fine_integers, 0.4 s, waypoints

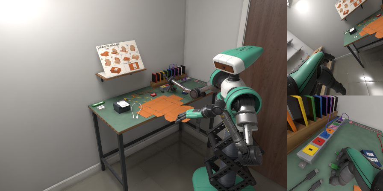R 418 -747 860, 34 -22 -91, -70 -71 -9, 20, tips 16 22 107, 17 70 108, 6 43 74, -10 40 66, -21 39 59. L 370 341 1129, 24 -13 -96, -84 46 -27, 96, tips 15 12 123, 21 -106 124, 4 -106 125, -13 -107 122, -28 -104 102. Base. Camera 528 1316 1763, 8 -91 -42, -100 -7 -4
41846,-74693,86032,27635,-11704,6320,1963,1642,2218,10681,1681,7016,10785,590,4346,7426,-989,4008,6621,-2102,3926,5943,36986,34141,112882,-15212,25661,-3566,9600,1507,1200,12308,2111,-10566,12424,401,-10620,12530,-1255,-10690,12154,-2814,-10437,10222,0,0,0

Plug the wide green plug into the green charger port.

41945,-74830,85150,27295,-11373,5945,1735,1644,2315,10586,1735,6729,10715,691,4345,7425,-989,4059,6655,-2103,3876,5977,36976,34144,112891,-15212,25661,-3569,9600,1504,1199,12309,2112,-10566,12424,401,-10619,12530,-1257,-10691,12154,-2815,-10436,10223,-5,-14,0
